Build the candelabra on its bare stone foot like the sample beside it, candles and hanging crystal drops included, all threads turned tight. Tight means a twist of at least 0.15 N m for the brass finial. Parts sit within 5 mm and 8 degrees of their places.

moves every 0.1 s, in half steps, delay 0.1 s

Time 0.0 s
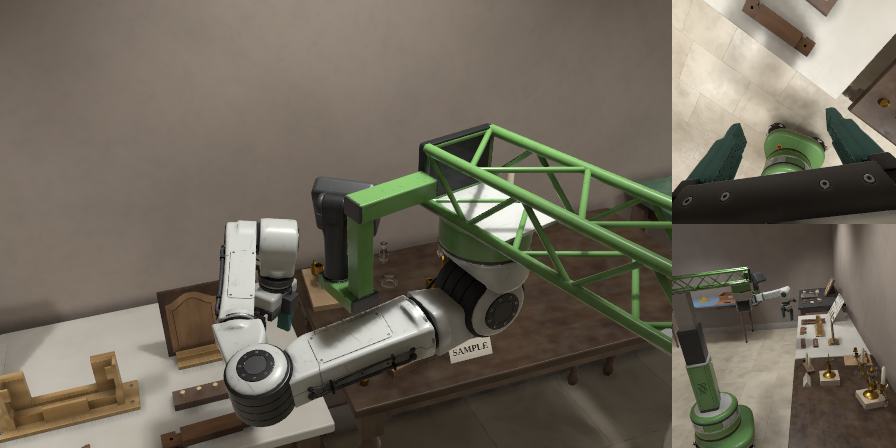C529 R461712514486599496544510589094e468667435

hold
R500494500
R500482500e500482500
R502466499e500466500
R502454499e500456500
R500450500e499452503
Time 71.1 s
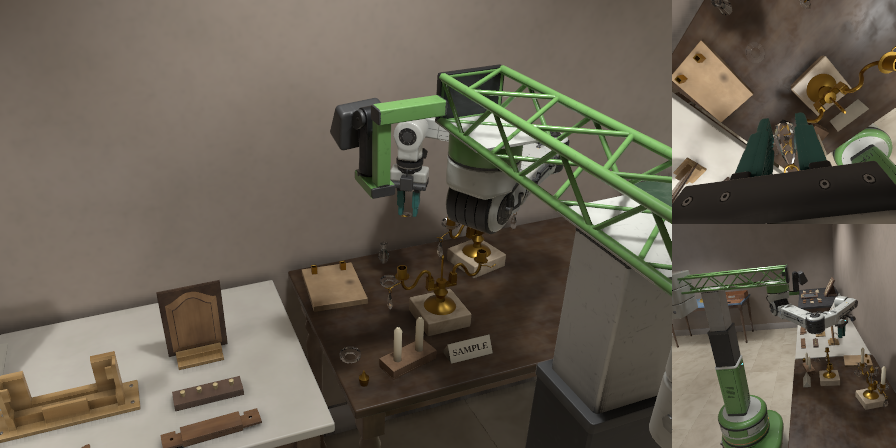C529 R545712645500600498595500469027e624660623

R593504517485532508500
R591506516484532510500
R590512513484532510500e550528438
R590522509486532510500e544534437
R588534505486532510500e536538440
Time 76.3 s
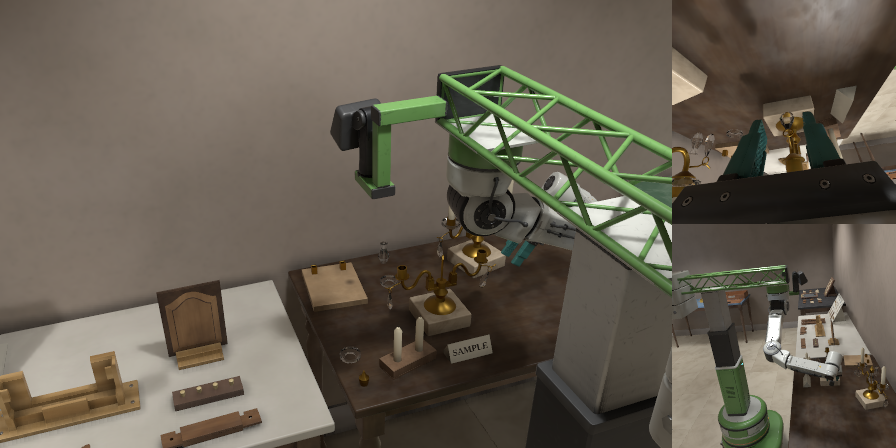C529 R614749642448584483531500405043e650693570

hold
hold
hold
hold
hold
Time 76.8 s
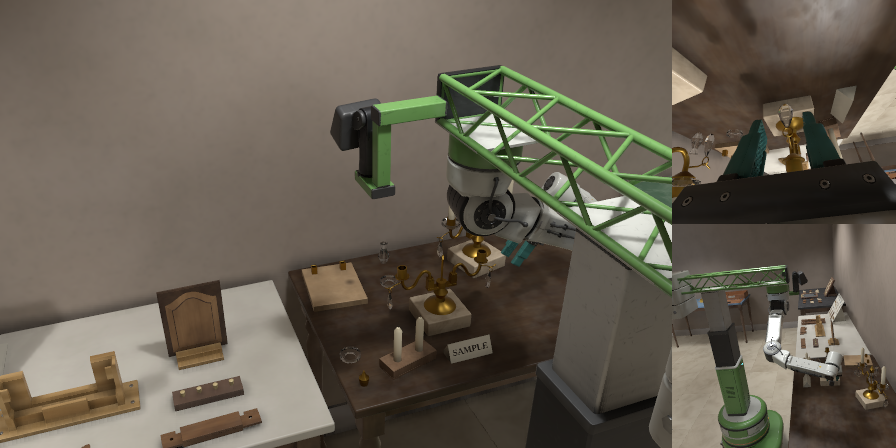C529 R614749642448583483531500405043e650693570

hold
hold
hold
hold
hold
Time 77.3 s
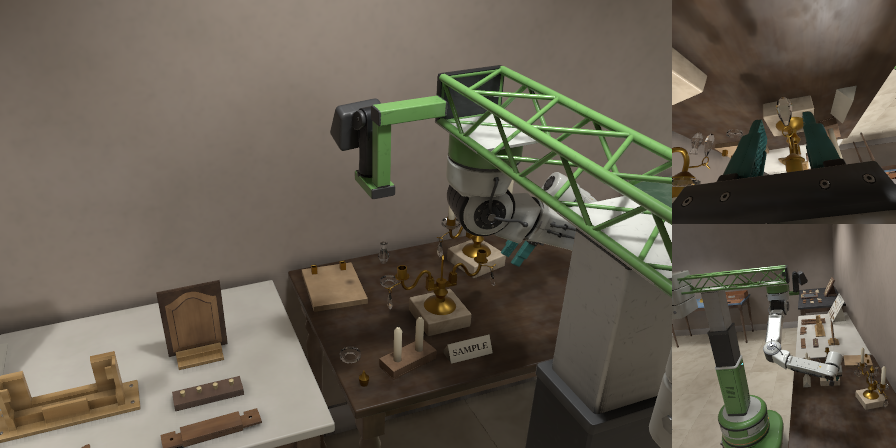C529 R614749642448583483531500405043e650693570

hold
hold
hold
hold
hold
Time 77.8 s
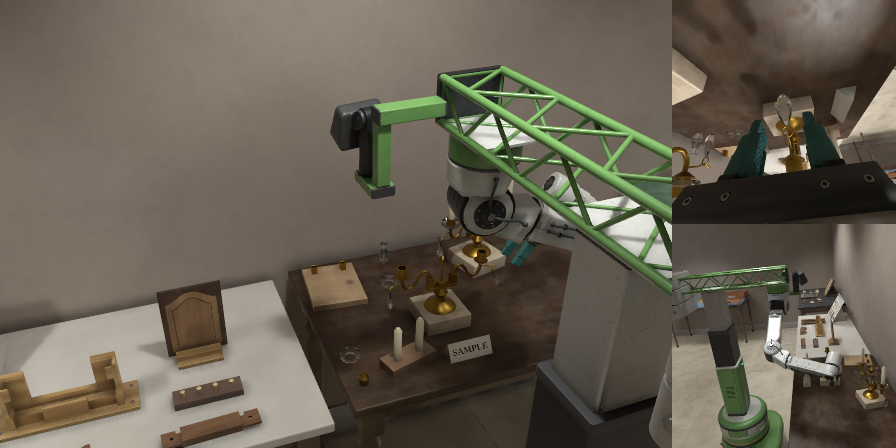C529 R614749642448583483531500405043e650693570

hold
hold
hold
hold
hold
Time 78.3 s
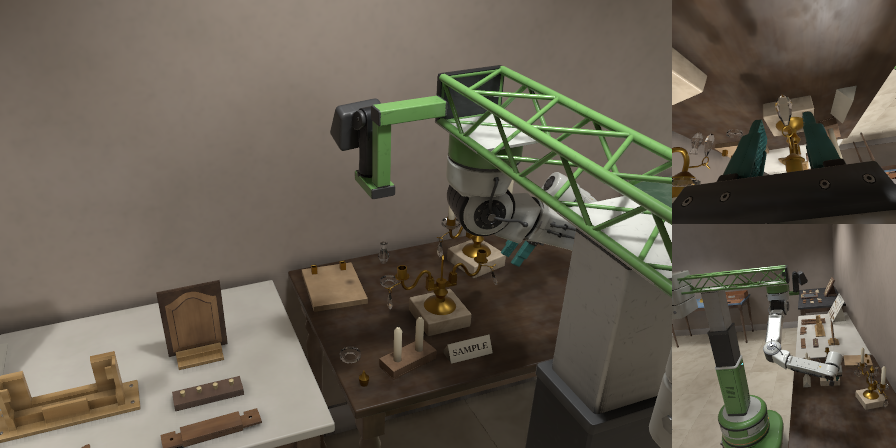C529 R614749642448583483531500405043e650693570

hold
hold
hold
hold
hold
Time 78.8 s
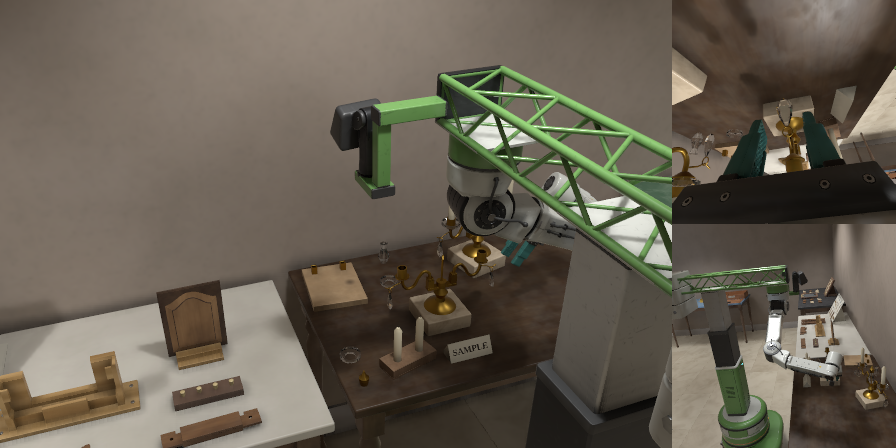C529 R614749642448583483531500405043e650693570

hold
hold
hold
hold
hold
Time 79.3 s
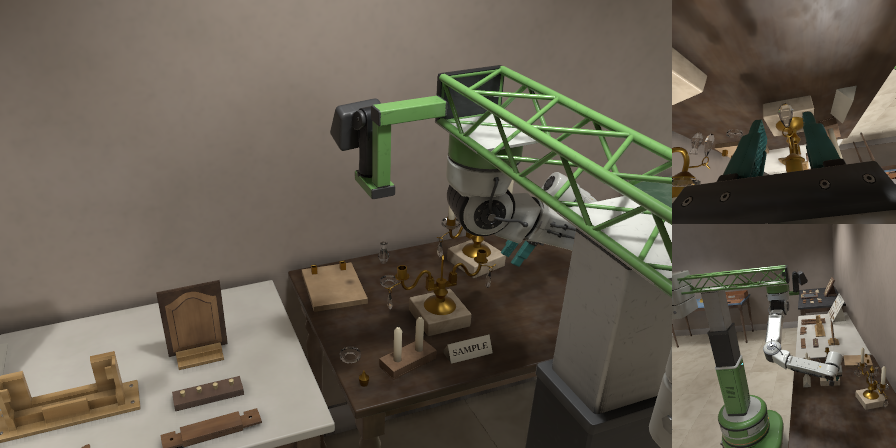C529 R614749642448583483531500405043e650693570

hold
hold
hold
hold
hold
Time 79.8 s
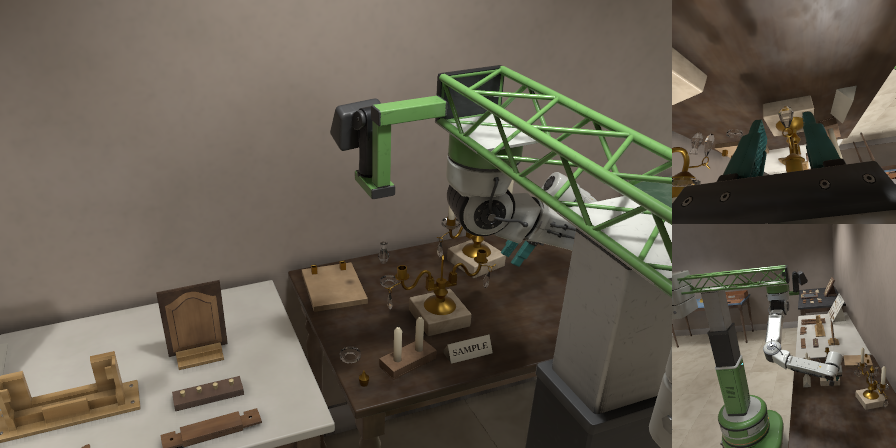C529 R614749642448583483531500405043e650693570

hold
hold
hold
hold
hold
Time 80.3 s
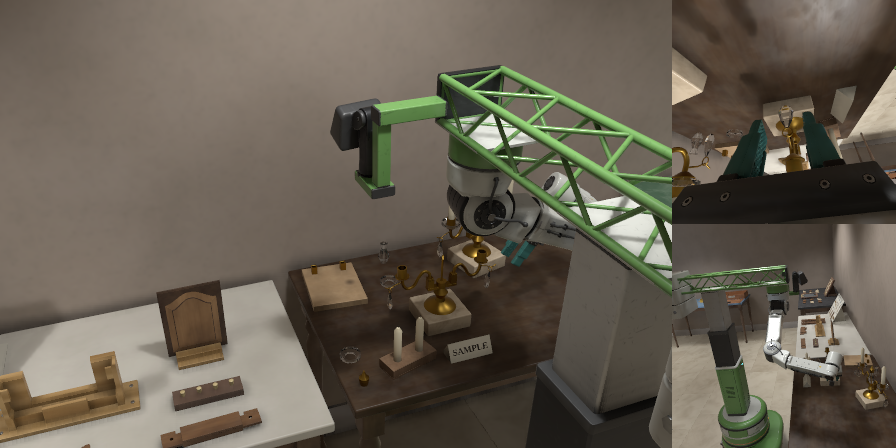C529 R614749642448583483531500405043e650693570

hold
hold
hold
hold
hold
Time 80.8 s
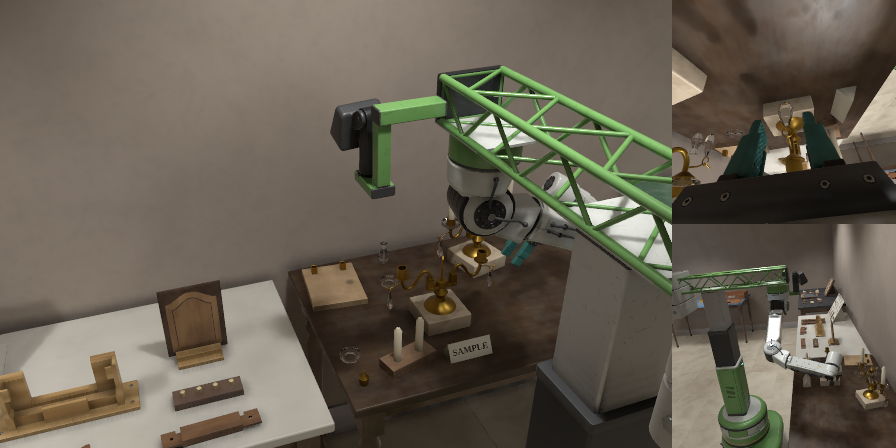C529 R614749642448583483531500405043e650693570

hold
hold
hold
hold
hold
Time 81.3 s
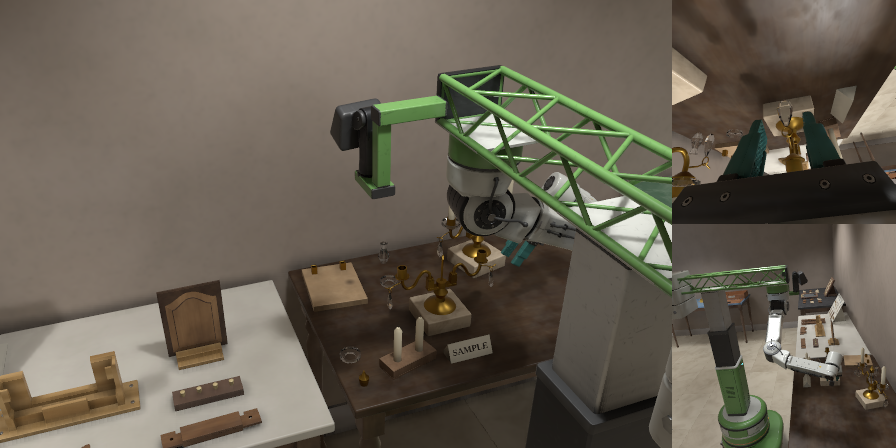C529 R614749642448583483531500405043e650693570

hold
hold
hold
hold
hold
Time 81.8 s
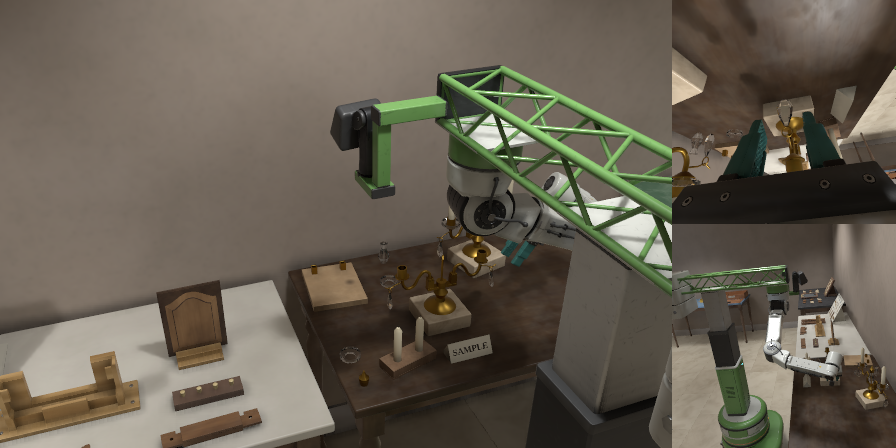C529 R614749642448583483531500405043e650693570

B500498500
B499494500
B498488500
B497482500
B497476500
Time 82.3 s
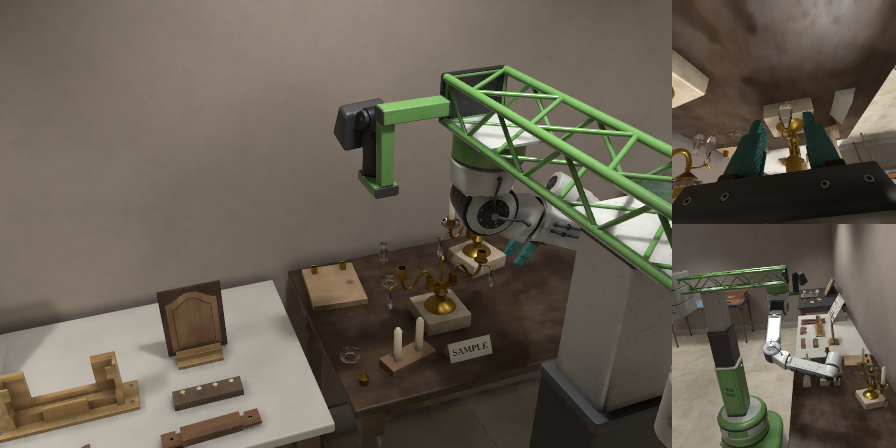C529 R616749642448584483531500405043e652693570

B496471500
B495466500
B495462500
B495458500
B494455500
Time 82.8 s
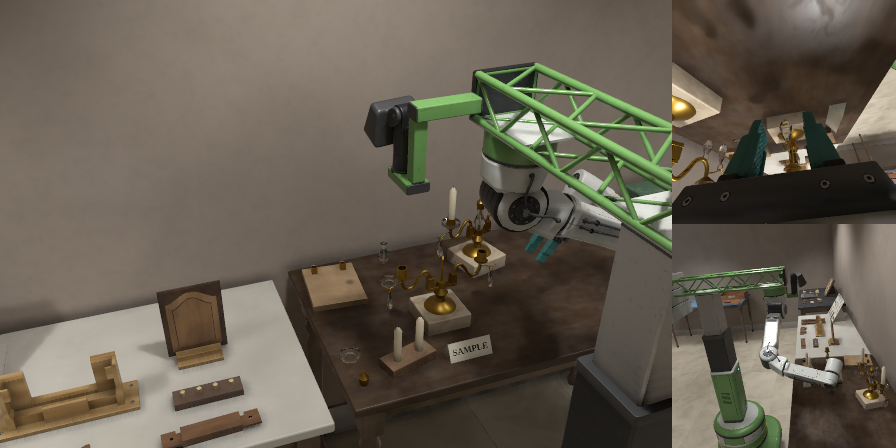C529 R633749646448584483531500405043e669693574

B493452500
B493450500
B493450500
B493450499
B493450499
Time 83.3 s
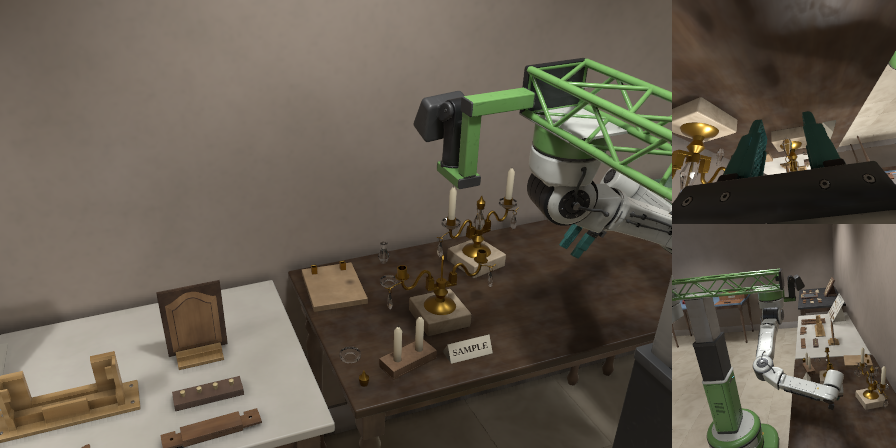C529 R660749651448583483531500405043e696693579

B493451500
B493453500
B494455500
B495459500
B495463500
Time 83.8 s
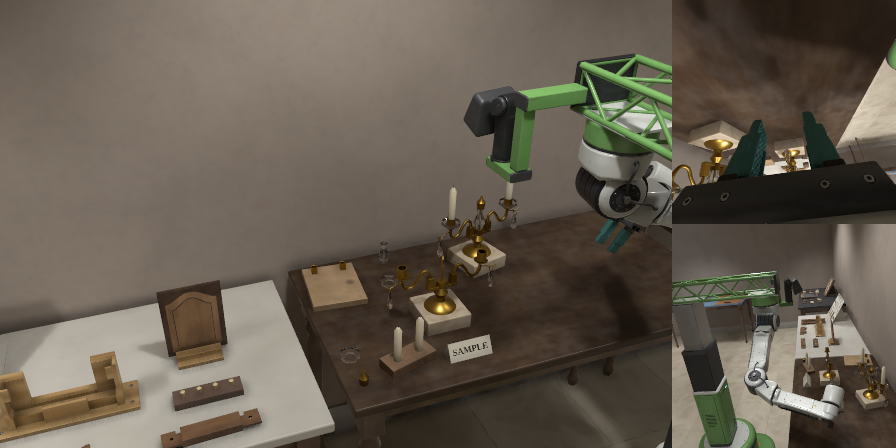C529 R687749656448583483530500405043e722693584

B495468500
B496473500
B497478500
B498483500
B498489500
